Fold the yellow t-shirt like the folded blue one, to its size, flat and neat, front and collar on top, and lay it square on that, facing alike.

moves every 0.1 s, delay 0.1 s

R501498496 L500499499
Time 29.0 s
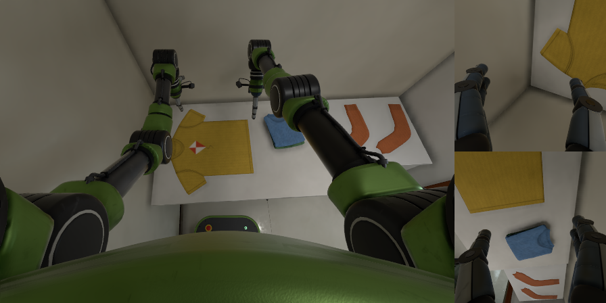C566 R530685394500600500500500600126t500425646i512574647m488574647e542598331 L445685408500588548500548412126t500575645i512426647m488426647e445629310

R501500496e500499500 L500501498
R501506495e500507500 L500507499e500506503
R501515495e500518500 L500516498e500514503
R501524496e500520502 L501525499e500521503
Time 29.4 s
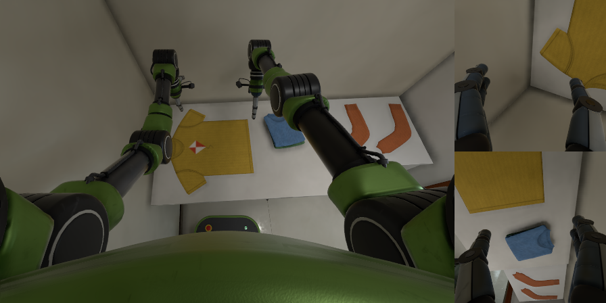C566 R531684390500600500500500600126t500425646i512574647m488574647e543596328 L445684404500588548500548412126t500575645i512426647m488426647e446627306

R500531496e500522503 L501532499e500525503
R500533497e500524502 L501534499e500527503
R500531497e500527501 L500533499e500528502
R501530496e500530500 L500531498e500528502
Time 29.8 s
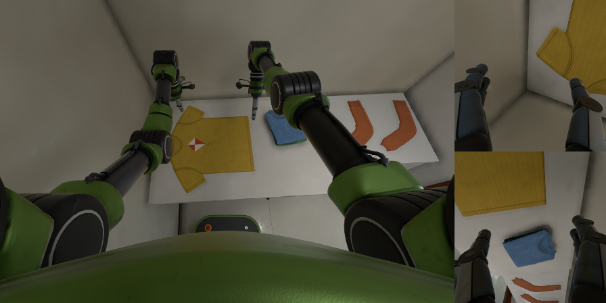C566 R530690393500600500500500600126t500425646i512574647m488574647e542601331 L445690407500588548500548412126t500575645i512426647m488426647e445633308

R501529496e500531500 L500529498e500528502
R501528496e500531500 L500528498e500528503
R501524496e501534498 L500525499e500528503
R501516497e501529498 L500518499e500521503
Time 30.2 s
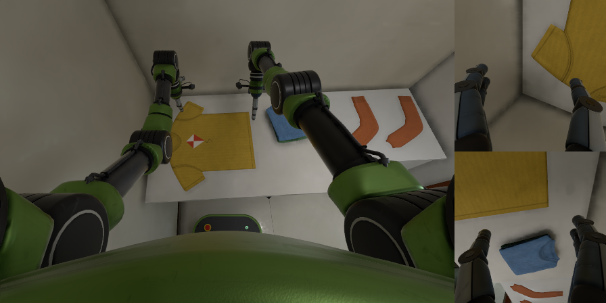C566 R531689393500600500501500600126t500425646i512574647m488574647e542600331 L446689408501588548499548412126t500575645i512426647m488426647e444632310

Re501519498 Le500511503
hold
hold
hold
